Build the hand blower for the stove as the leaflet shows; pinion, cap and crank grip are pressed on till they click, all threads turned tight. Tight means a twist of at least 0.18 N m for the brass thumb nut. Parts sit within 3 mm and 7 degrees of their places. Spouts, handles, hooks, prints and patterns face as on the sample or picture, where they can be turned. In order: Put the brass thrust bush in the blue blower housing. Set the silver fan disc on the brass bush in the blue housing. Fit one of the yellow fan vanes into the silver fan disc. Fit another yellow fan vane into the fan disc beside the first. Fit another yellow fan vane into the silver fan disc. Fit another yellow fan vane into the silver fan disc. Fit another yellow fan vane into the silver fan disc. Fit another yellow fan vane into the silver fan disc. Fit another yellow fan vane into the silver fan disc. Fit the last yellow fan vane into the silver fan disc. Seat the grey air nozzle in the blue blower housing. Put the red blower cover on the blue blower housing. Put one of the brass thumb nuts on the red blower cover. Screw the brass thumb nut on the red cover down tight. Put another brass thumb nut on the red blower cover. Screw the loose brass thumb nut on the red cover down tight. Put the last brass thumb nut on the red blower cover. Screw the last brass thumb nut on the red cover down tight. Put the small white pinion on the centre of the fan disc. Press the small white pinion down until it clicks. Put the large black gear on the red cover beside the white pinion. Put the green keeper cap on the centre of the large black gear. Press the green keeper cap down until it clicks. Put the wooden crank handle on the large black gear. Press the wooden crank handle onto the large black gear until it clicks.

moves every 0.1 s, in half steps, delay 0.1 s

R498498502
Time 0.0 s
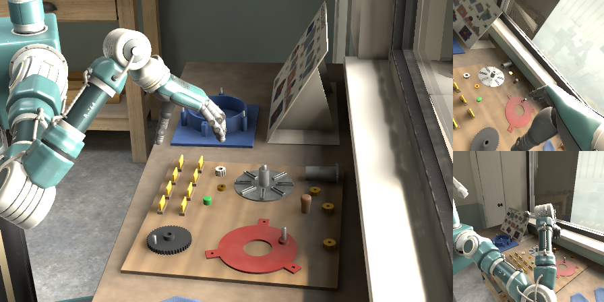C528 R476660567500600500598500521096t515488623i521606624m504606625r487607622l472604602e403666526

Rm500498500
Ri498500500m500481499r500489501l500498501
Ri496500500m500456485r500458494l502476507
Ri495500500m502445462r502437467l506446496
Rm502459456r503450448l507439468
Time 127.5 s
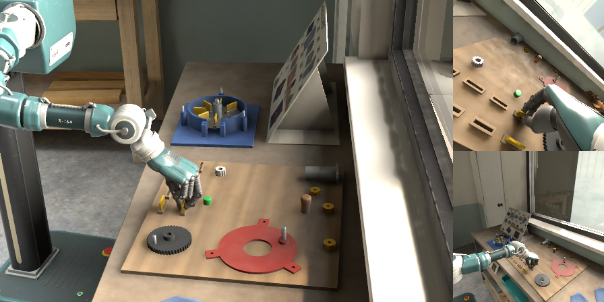C528 R469716595500600499598499482000t515540625i524554626m506555625r490540558l479540553e364657608

R498492502r500501498l500501499
R500486504
R501476512500498500500
R504472524500494498500r500502499l500501499
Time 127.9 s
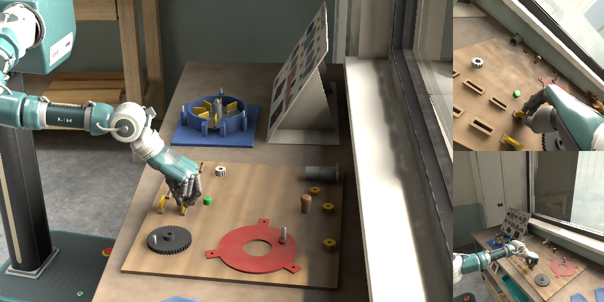C528 R469715595500600499598499482000t515540625i524554626m506555625r490541557l478541552e363657608

R509468545500488494500
R512470563501486492500
R516476585503480490500
R519482600501476490500e508494501
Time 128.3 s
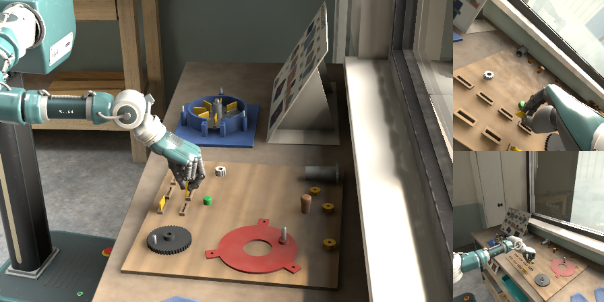C528 R472709604505600500599495490000t515540625i524554626m506555625r490543556l478541551e363656607

R523486608501474488500
R523484608501476486500
R523488608501476486500
R523486608499474486500
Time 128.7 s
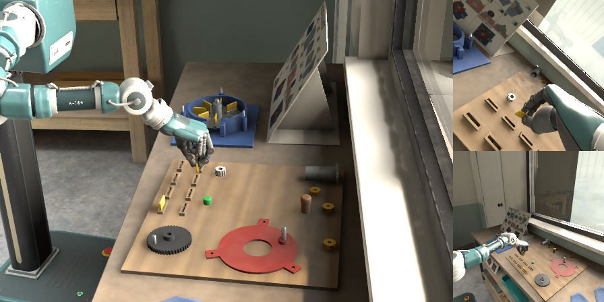C528 R477706626513599502599487508000t515540625i524554626m506555625r490543556l478541551e365656608

R523488610499474488500
R523488610499476486500
R523490610497476486500
R521490610497474486500
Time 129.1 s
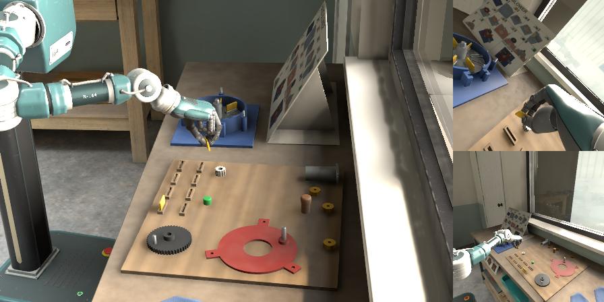C528 R482704648522597503594478526000t515540625i524554626m506555625r490543556l478541551e372658609

R521490610497474486500e547508513
R523490610495476486500
R523490610495476486500
R523494610495476486500
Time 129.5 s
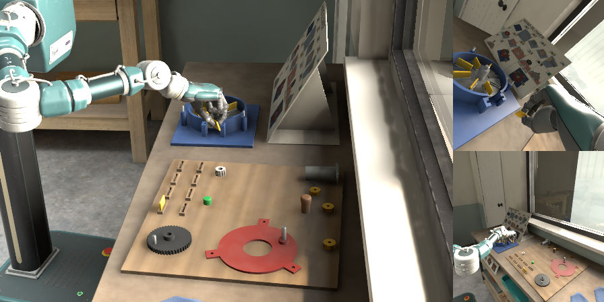C528 R488702670531595505585470543000t515540625i524554626m506555625r490543556l478541551e382661612

R521496606495476486500
R519500600493478487500
R516510583495482490500
R512520565497486490500e536518525
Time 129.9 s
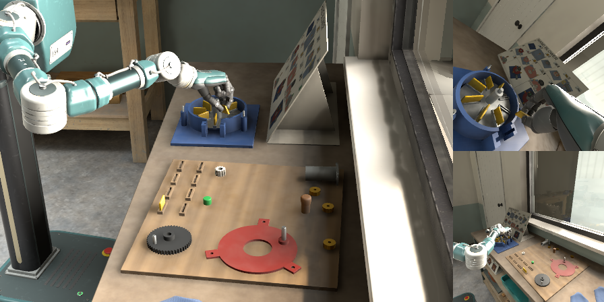C528 R493701691538592506574465557000t515540625i524554626m506555625r490543556l478541551e394665617

R507528541498490494500
R504528524498496496500
R501526512
R498518506
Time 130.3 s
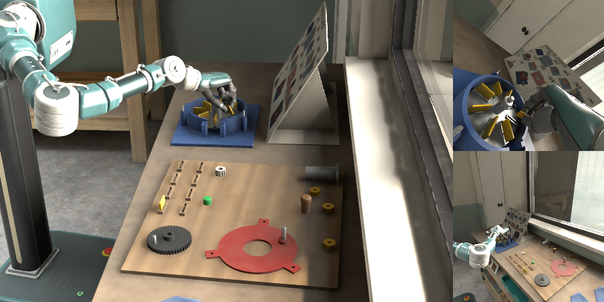C528 R494707698541591507570463562000t515540625i524554626m506555625r490543556l478541551e399669621

R498508500
hold
hold
hold
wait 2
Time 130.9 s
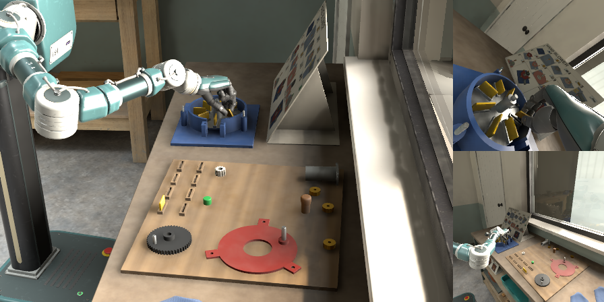C528 R494709698542591507570463562000t515540625i524554626m506555625r490543556l478541551e399670622

R498500502
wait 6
R502504504
R504508504500498502500
R504510504
R502506502
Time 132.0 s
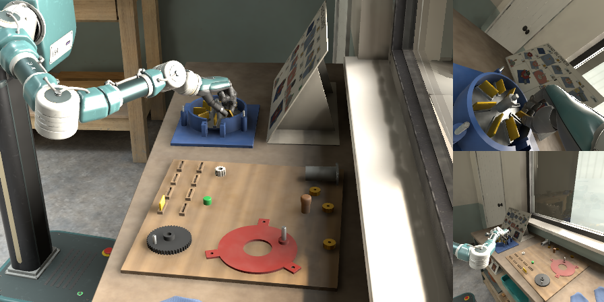C528 R495710698541591508570464562000t515540625i524554626m506555625r490543556l478541551e400671622

R498506500
R496504500498502502500
R496502502496502506500
R496498506493502508500
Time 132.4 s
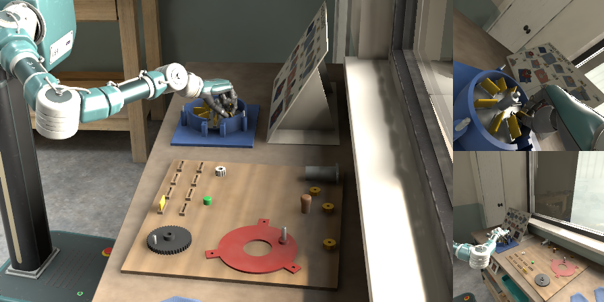C528 R495711698540591507570464562000t515540625i524554626m506555625r490543556l478541551e400671622

R497498508491502511500
R499500512489504513500
R501500512489504517500
R503500510491504519500
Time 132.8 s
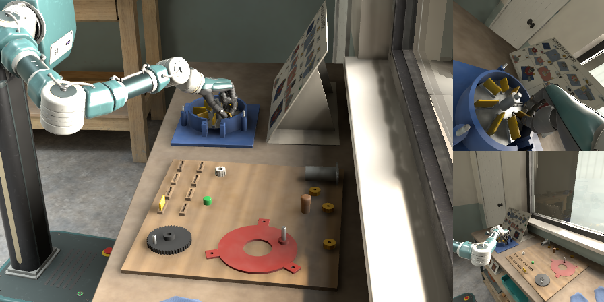C528 R494711699533594501573473562000t515540625i524554626m506555625r490543556l478541551e403668624

R508502505496504526500
R510504503504504532500
R512508501508504535500
R510506501506502528500
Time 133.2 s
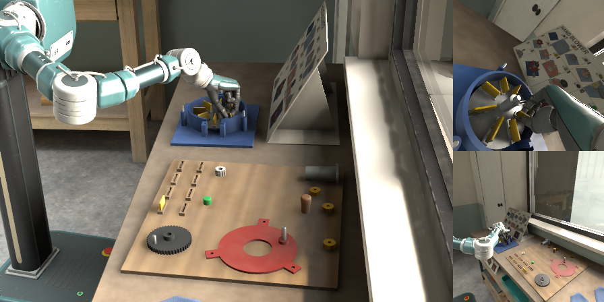C528 R495712699516599498579488561000t515540625i524554626m506555625r490543556l478541551e410664628

R506504500503502518500
Rt502511496i499495498m500497499
R498500502500500500500
hold
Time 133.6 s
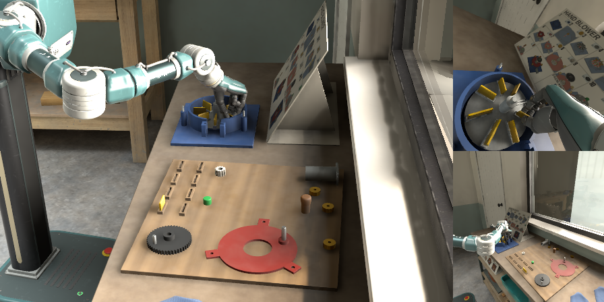C528 R496713699501600501581498559000t515540625i524554626m506555625r490543556l478541551e414663631

hold
hold
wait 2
Rt501507498i499496499
Rt500502500i500499500m500499500
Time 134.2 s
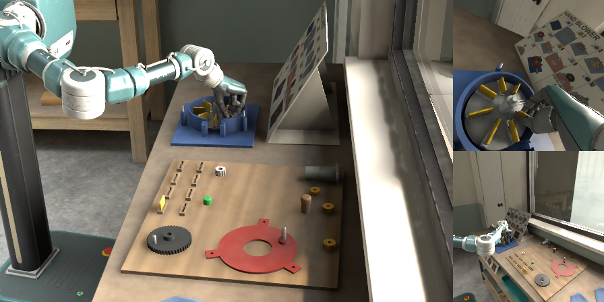C528 R496713699502600501580498559000t515540625i524554626m506555625r490543556l478541551e413663631

Rt500499500i500501500m500501500
Rt500499500i500502500m500502500
Rt500499500i500502500m500502500
Rt500498500i500503500m500503500
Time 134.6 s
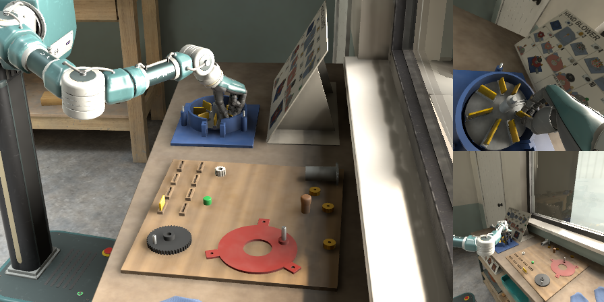C528 R496713699502600501580498559003t514538625i524556626m506557625r490543556l478541551e413663631

Rt500494500i500506500m500506500r500499502l500499501
Rt501494500m500505500r500498504l500499504
Rm500503500r500499503l500499503
Rr500499506l501499505
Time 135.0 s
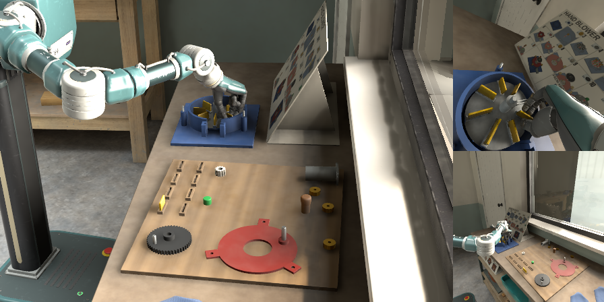C528 R496713699502600501580498559014t515533625i524561626m506562625r490541559l478540553e413663631

Rl501500503
Rl500501503
Rr500500502l500500502
Rr500500502
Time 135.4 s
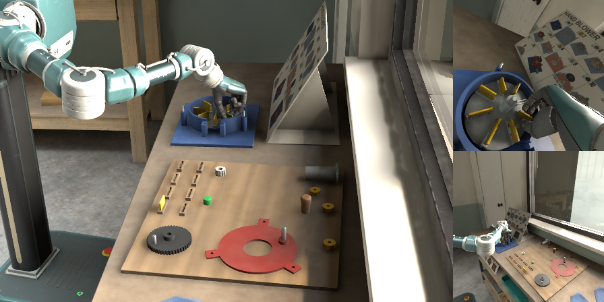C528 R496713699502600501580498559016t515532625i524562626m506563625r490541564l478540557e413663631

hold
Rr500499502
R500498502l501499501
R500492502
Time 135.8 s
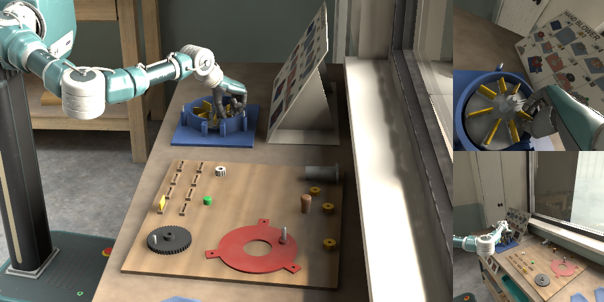C528 R496713699502600501580498559016t515532625i524562626m506563625r490540566l478540559e413663631

R498484502
R496474500
R494468494500502500500e495482492
R489466479500506500500e485480483
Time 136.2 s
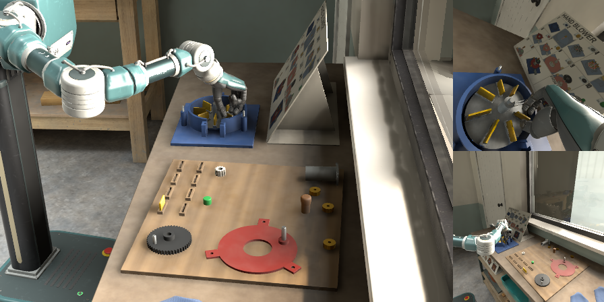C528 R496710699502600501581498559016t515532625i524562626m506563625r490540567l479539559e413662630

R483468461500510500500e474482474
R476476438500514502500e460486465
R469484422500518502500e447488458
R464492409500520502500e437492456
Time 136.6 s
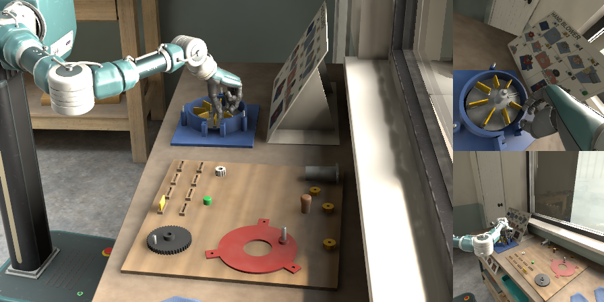C528 R493704689502600501585498553016t515532625i524562626m506563625r490540567l479539559e408658625

R460496405500522500500e427496455
R461498403500522500500e427492459
R461498401498522502500e424494463
R461498401498522502500e428494469
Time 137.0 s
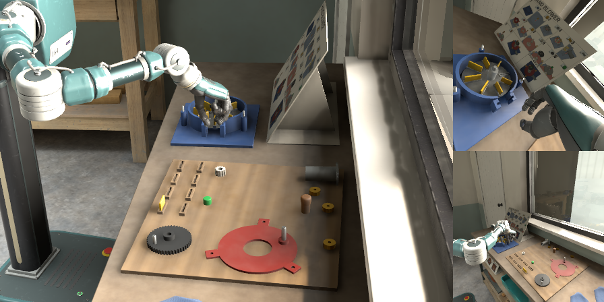C528 R485703669502600501592498539016t515532625i524562626m506563625r490540567l479539559e394657616

R461498401498524502500
R461500401498524502500
R461500401498522502500
R461502401500522500500
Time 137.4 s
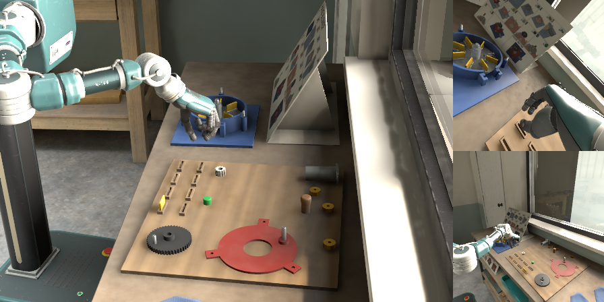C528 R477703648501600500597499523016t515532625i524562626m506563625r490540567l479539559e379655610

R461502401500522500500
R461506401498522500500
R461508401498522502500
R461510401498524502500
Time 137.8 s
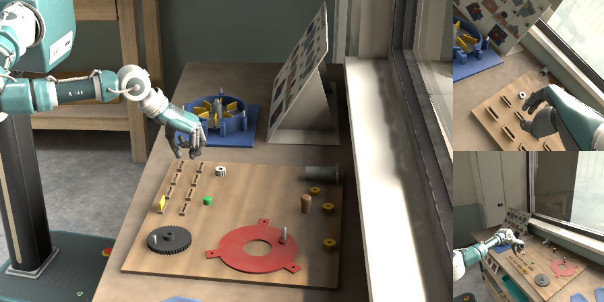C528 R469705627501600500600499508016t515532625i524562626m506563625r490540567l479539559e365655608

R463510403498524500500e454486497
R462514407498522500500e460488499
R466514415500520500500
R471516432500516500500
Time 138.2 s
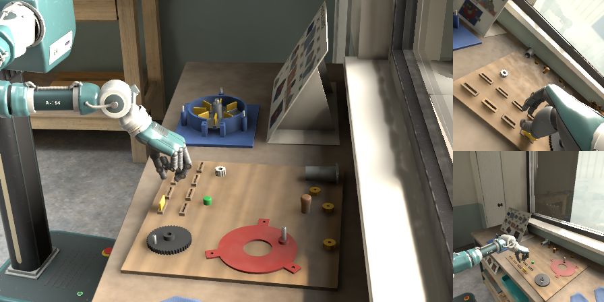C528 R461707607500600499600500492016t515532625i524562626m506563625r490540567l479539559e355653607

R479514448498512500500
R488510471
R493508487500504502500
R496504498500502500500
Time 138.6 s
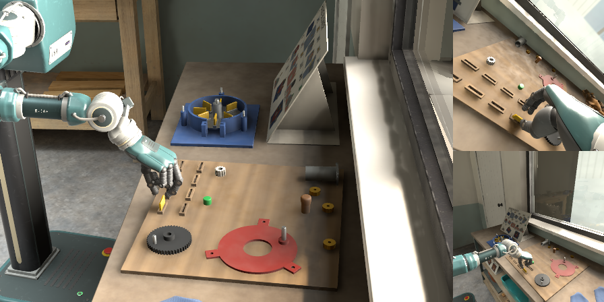C528 R457710597500600499599500485016t515532625i524562626m506563625r490540567l479539559e351653607

hold
hold
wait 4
R498506502
R498512502
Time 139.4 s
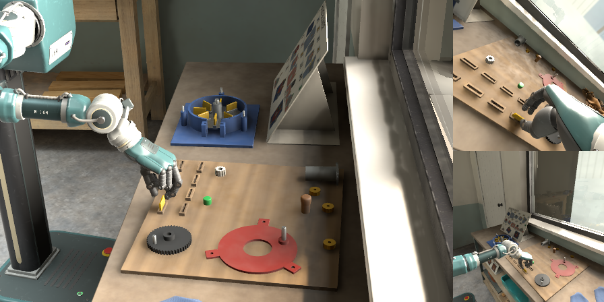C528 R457711597500600499599500484016t515532625i524562626m506563625r490540567l479539559e351653607

R498522502
R500524502t500505500i499495500m500497500
R500520502t500507500i499493500m500495500
R500510502t500507499i499492499m500495500
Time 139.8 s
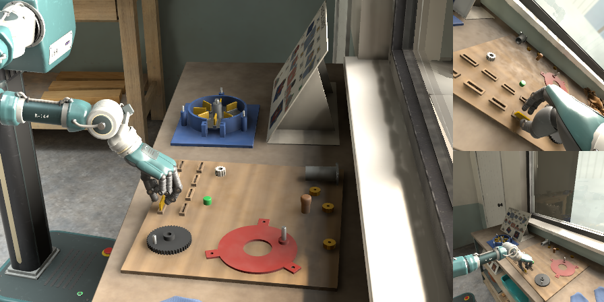C528 R457715597500600499599500484014t515533625i524561626m506562625r490540567l479539559e352654607

R498504504t500507499i500492499m500494500
R498500504t500506500m500495500
Rt500500499i500499500m500494500
Rt500504498i499497499m500499499
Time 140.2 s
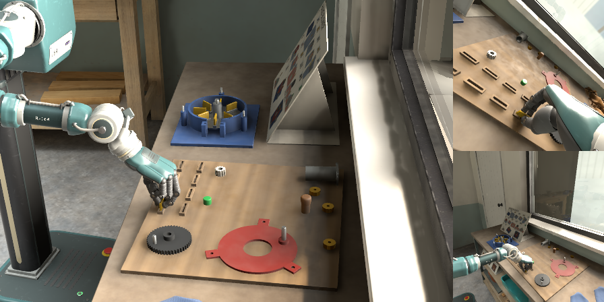C528 R457716597500600499599500484001t515538625i524554626m506555626r490540567l479539559e352654607

Rt501509497i498495498m500498498r500501498l500500499
Rt501512497i499494498m499498498r500500497l500500497
Rt501511497l501500497
Ri499494498r500500497
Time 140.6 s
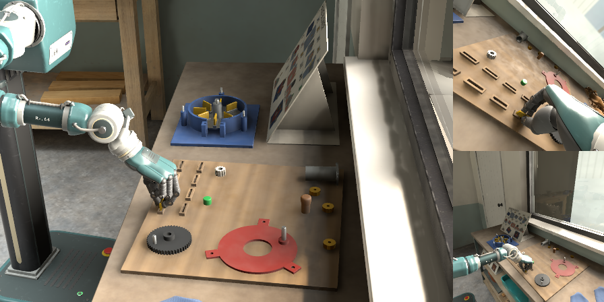C528 R457716597500600499599500484000t515539625i524554626m506555625r490540565l479539558e352654607

Rr500500497l501501497
hold
Rr500500497l500500498
Rr499500497l500500498
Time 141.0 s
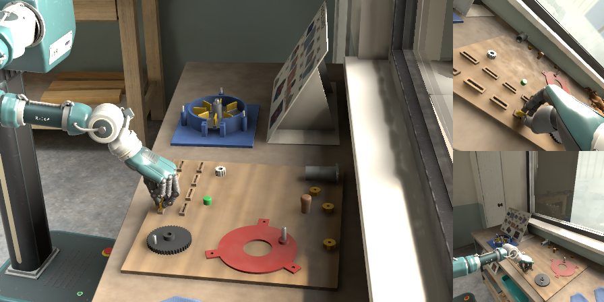C528 R457716597500600499599500484000t515539625i525554626m506555625r491540561l480540554e352654607

hold
Rr500501498l500501498
R500492502
R500486504
R503478512500496500500i498493497r499501499l500501499
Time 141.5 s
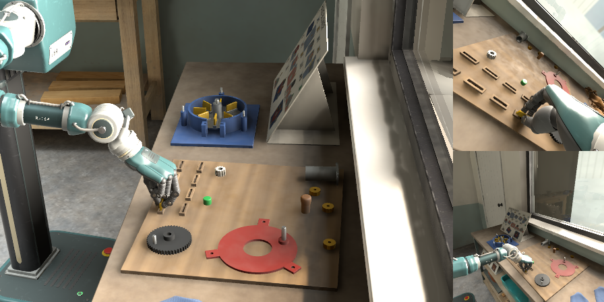C528 R457716597500600499599500484000t515539625i525554626m506555625r490540558l479540552e352654607

R506472524502492500500
R515470543504482498500
R520472560504474496500m500496498r500501499
R529476578507466492500
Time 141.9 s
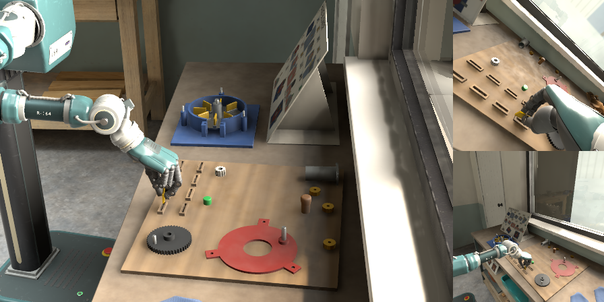C528 R459711601500600500599500490000t515539625i524553626m506555626r490541557l478541551e353653607

R534482593507460492500
R537486601507458490500
R539488603507456490500e544506501
R537488603509456489500
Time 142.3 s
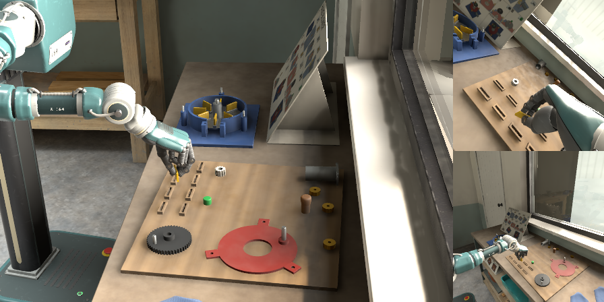C528 R466707619505600505599494516000t515539625i524553626m506555626r490542556l478541551e358655607

R537486603507456488500
R537486603507456488500
R539488603505456488500
R537490603505458486500
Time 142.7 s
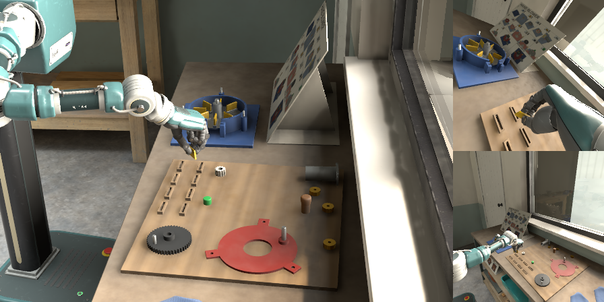C528 R474705640510599512588486546000t515539625i524553626m506555626r490542556l478541551e369657608

R537490603505458484500
R537490603505456484500e567520523
R537492603503456484500
R537490603503458484500
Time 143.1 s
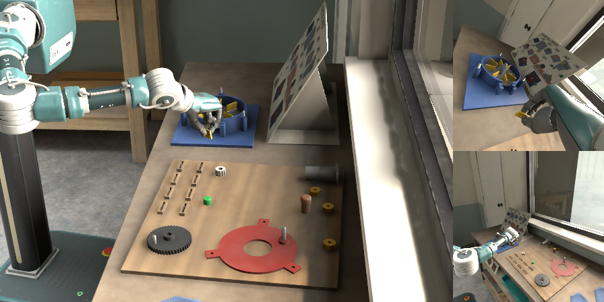C528 R482703660514597519568476569000t515539625i524553626m506555626r490542556l478541551e382662612

R537492603503458484500
R537492603501458482500
R537494603501458480500e581522554
R537498599501460480500e574520557
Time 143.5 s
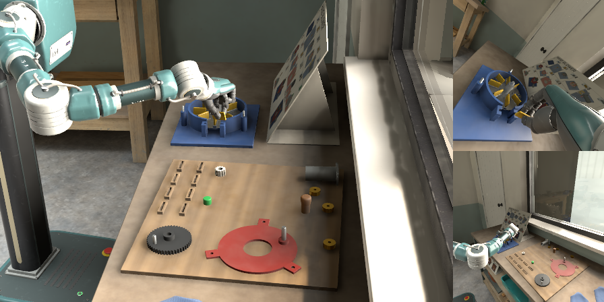C528 R491702681518595526541469586000t515539625i524553626m506555626r490542556l478541551e398667620

R534502593501464482500e570518559
R527512580501470484500
R522520562499476486500
R513528539499484492500
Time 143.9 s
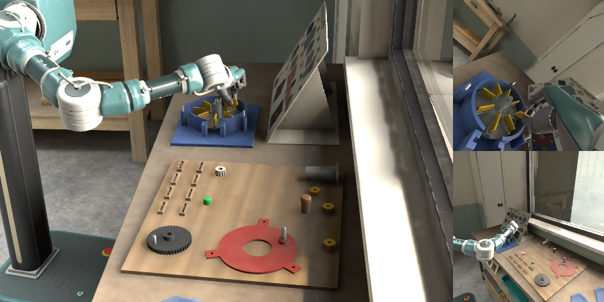C528 R498702700523592532513465593000t515539625i524553626m506555626r490542556l478541551e412671632

R506528522500492496500
R501524510500498498500
R500518504
hold
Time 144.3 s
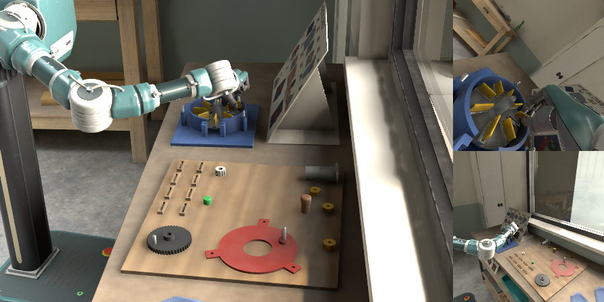C528 R500708706524591534504464593000t515539625i524553626m506555626r490542556l478541551e416675637

hold
hold
hold
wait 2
R500504506500506504500
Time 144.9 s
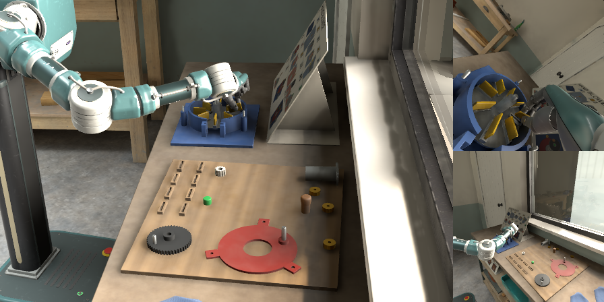C528 R500709706524591533505465593000t515539625i524553626m506555626r490542556l478541551e416675637

R499508508502512506500
R500510506502510506500
R500508502
R500506502
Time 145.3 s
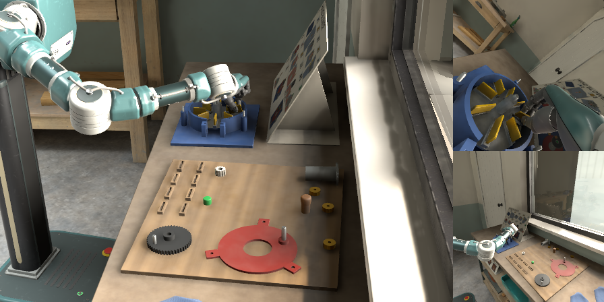C528 R501711706523592533511464593000t515539625i524553626m506555626r490542556l478541551e415676637

R500502500498500500500
R498500500494502500500
R496500502488502501500
R494500506484504501500
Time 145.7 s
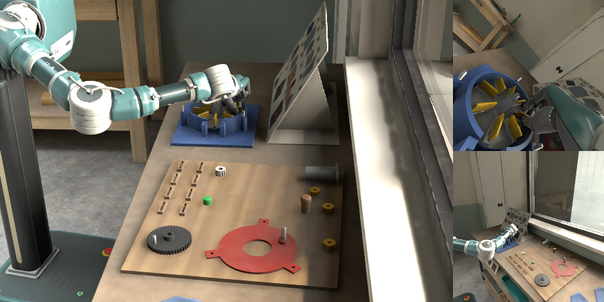C528 R501711706523593530512467593000t515539625i524553626m506555625r490542556l478541551e415675637

R493498508482504503500e510468497
R493498510480504505500
R495498512479504507500
R501502512481504517500
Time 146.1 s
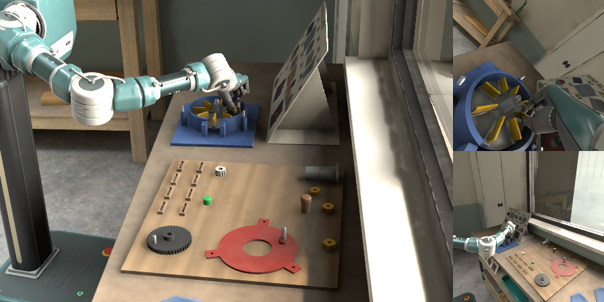C528 R500711707521596517515479597000t515539625i524553626m506555625r490542556l478541551e417670636

R507506513480504527500
R509510511482502529500t503511496r500501499
R507508511482502525500
R504504504489502515500
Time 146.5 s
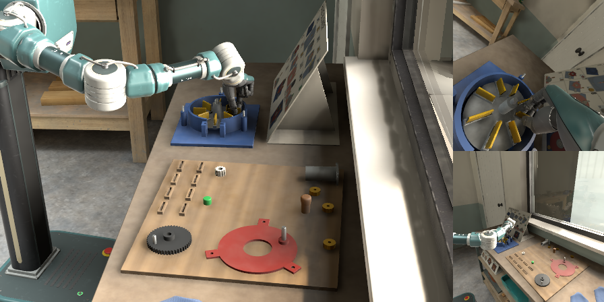C528 R501713708505600504520495598000t515540625i524553626m506555625r490542556l478541551e424664643

hold
hold
hold
hold
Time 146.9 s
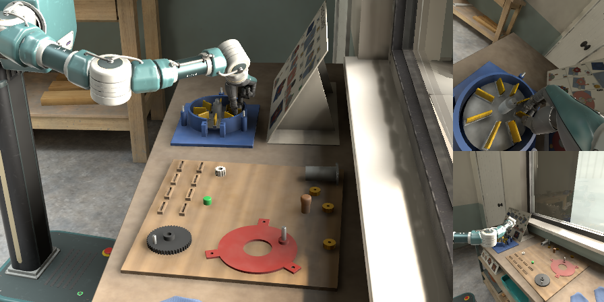C528 R501713708500600501521499598000t515540624i524553626m506555625r490543556l478541551e427662646

hold
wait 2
Rt501505498i499497499m500498499
Rt501500500i500499500m500499500
Rt500499500i500501500m500501500
